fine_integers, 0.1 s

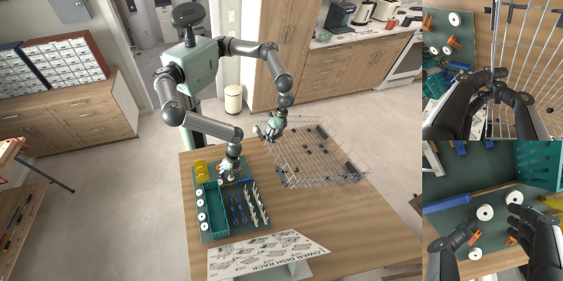R 551 -301 81, -9 -8 -99, -73 -67 12, 49, tips 0 -34 145, 23 32 146, 0 32 147, -23 31 147. L 655 -43 209, 2 -32 -95, 59 77 -24, 0, tips 0 -3 140, 23 13 136, 0 -12 148, -23 3 144. Base. Camera 914 -732 1014, -49 45 -75, 75 66 -10
55103,-30120,8118,27755,-12165,-819,4859,0,-3436,14482,2303,3219,14632,0,3194,14680,-2303,3144,14653,65480,-4318,20890,9158,28445,-4509,0,0,-323,13998,2303,1291,13575,0,-1205,14789,-2303,280,14370,0,0,0

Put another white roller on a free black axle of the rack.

56376,-29595,7398,28266,-12378,-488,4831,0,-3437,14468,2303,3179,14627,0,3201,14675,-2303,3135,14645,65453,-4290,21139,9164,28441,-4515,5,0,-2773,11980,2303,1806,13225,0,1562,13442,-2303,970,14029,2,-4,2
